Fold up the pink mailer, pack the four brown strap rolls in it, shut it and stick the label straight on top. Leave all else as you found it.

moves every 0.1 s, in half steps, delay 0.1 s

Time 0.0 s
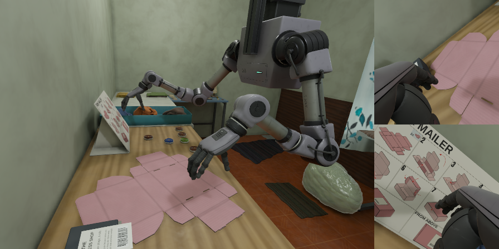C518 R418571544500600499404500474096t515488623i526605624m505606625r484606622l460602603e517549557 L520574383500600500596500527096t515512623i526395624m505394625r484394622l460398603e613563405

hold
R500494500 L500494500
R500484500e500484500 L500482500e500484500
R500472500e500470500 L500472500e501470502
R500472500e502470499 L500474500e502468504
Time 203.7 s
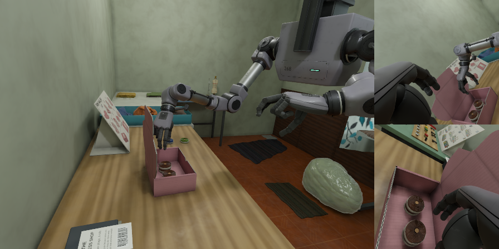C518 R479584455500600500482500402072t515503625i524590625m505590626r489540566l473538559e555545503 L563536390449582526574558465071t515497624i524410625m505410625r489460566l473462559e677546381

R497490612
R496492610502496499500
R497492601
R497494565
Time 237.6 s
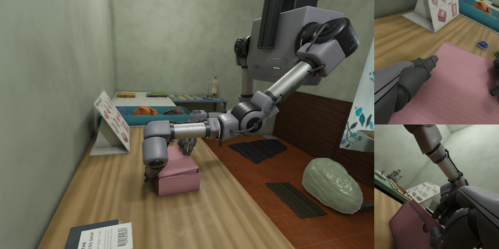C518 R504596448485569429487428432019t517545615i523580625m505579625r489540566l473538560e586561525 L487599420558566548579468448029t556396575i530358597m505347602r480355598l456377585e551540408

Rt500439505
Rt501441505m500500501
R510542493504498494500t501442505m500501500
R508534494506498484500t501440504
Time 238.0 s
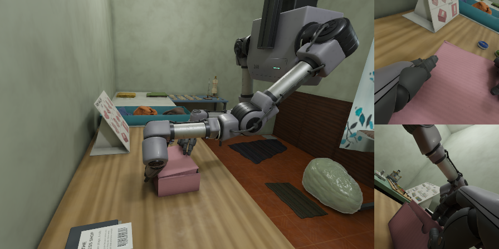C518 R504595448485569429487427432018t518543617i523577625m505576625r489540566l473538560e586561525 L487599420558566548579468448029t556396575i530357597m505347602r480355598l456377585e551540408

R509526496510500473500t502443505
R510520498512500468500t502442503
R511516499513498467500t501447502i500503500 Li499504504
R510512502513498467500t499449501i501506501
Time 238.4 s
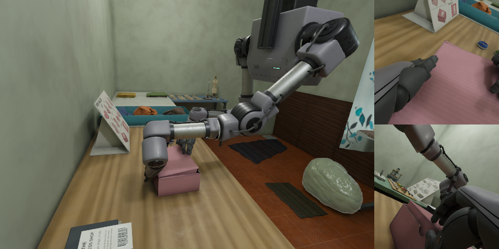C518 R504594448494573432478433429021t521538621i523571624m505577625r489540566l473538560e585561523 L487599420558566548579469448029t556396575i530358598m505347602r480355598l456377585e551540408

R505512502512500470500t497455499
R504518505508500479500t493458499
R506530508506498489500t489477501 Lt496498500
R503526501502498495500t491508500i500501500m500499500 Lt498499500i500499500
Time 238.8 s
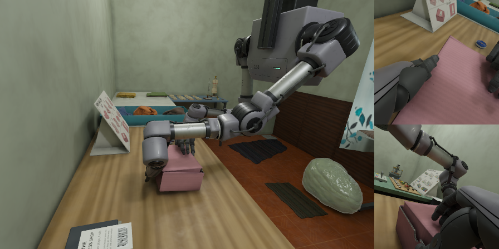C518 R505594448510578438465445424061t524501624i523577625m505579625r489540566l473538560e583562519 L488599420559566547578469447028t557397575i530361601m505347602r480355598l456377585e551540408

R496522497m500499500 Li500499500
R499516498t498512500m500501500 Lt501500500i500497498
R500508500t500505500m500501500 Li500498497
Rt500506500 Li500498497
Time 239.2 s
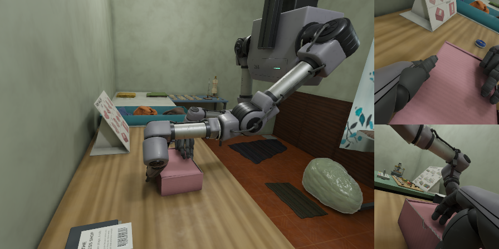C518 R505598448512578439465445424055t515509624i523578625m505579625r489540566l473538560e581562520 L488599420559566547578468446028t556396575i530359600m505347602r480355598l456377585e551540409

Rt500505500m500501501
Rt500508500i500496500m500497500r500500499l500500499 Lt499500500
Rr500500498l500500498
R500502500r500500497l500500497 L499500498i500498496
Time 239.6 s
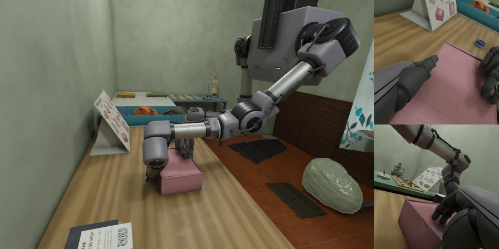C518 R505598448512578438465445424046t515517624i523576625m505580624r489540566l473538559e581562520 L488599420559566547578468446028t556396575i530359600m505347602r480355598l456377585e551540409

R502486508r500500497 L491496491i500497496
R503464516r500501498l500500498 L483484482i500499498
R502438528t500505499i500495499m500494500r500501498 L482456471i500500499
R499422536t500507499i500494499m500494500l500501499 L492428464
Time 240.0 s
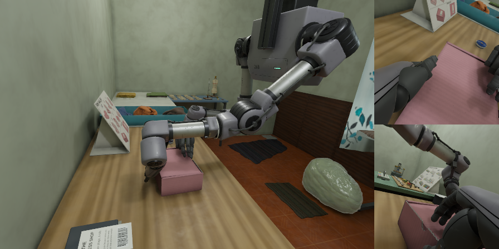C518 R505595450512578439465446424041t515519624i523574625m505577624r489540563l473538557e582562521 L486598419559565547578468446028t555396574i530359600m505347602r480355598l456377585e548538407

R497414541t500501500i500498500m500499501r500499504l500500503 L504412461501500502500i500500499
R492414544500502500500t500501501i500500501m500498501 L509408458500500504500i501496495
R479420545502508504500t500499501m500500501 L516412459498498514500
R461432545504516509500t501509499i500496500m500495499r500500499l500500499 L523422465498498523500
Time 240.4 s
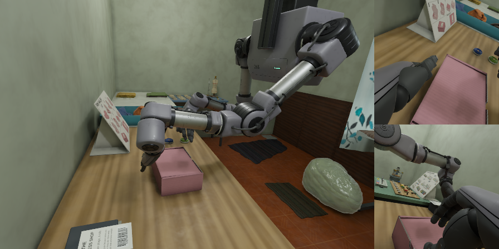C518 R504575460511579439464446424034t515523624i523570625m505573625r489540565l473538559e580560537 L486578409557568547579470447027t555396574i530361603m505347602r480355598l456377585e552541403

R445452539508522512500t500501500i500499500m500499500r500500501l500500501 L531440468497498530500
R435474531509528514500m500498500r500500501 L530458475496498535500
R430494524511530515500i500502500r500500501 L531470481495496536500
R431504521512530516500 L531474486496498535500
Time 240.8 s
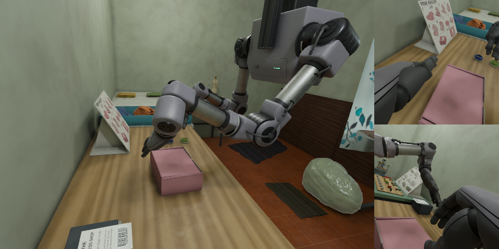C518 R493567467497582443457447427029t515526624i522569625m505571625r489540566l473538559e576559543 L490568404541579546585486449028t555396574i530360601m505347602r480355598l456377585e561547401

R429508518512532516500 L529476486497498537500
R428510516512532516500 L530478484495498537500
R432512516512530516500 L531480486495496536500
R434512515511528515500 L529478486496496535500
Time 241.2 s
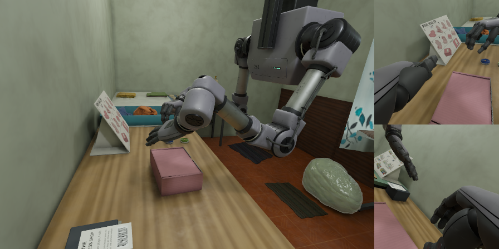C518 R478568471476585452448448433031t515524624i523570625m505570625r489540566l473538560e575561536 L496563400517589543587507451028t555396574i530360601m505347602r480355598l456377585e574554398

R459508511507518510500 L528478485496498535500
R486504502504508505500 L528480485496498535500
R498504501 L529480486495496536500
L531480486495496537500
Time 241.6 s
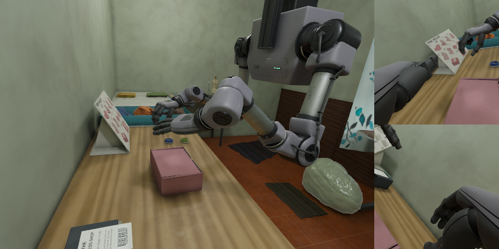C518 R468569474465585460443447437031t515524624i523570625m505570625r489540566l473538560e573562529 L501558397493592539583527452028t555396574i530360601m505347602r480355598l456377585e590557391

L528480485497498537500
L528482485496498535500
L528480485495496536500
L525482488496496533500
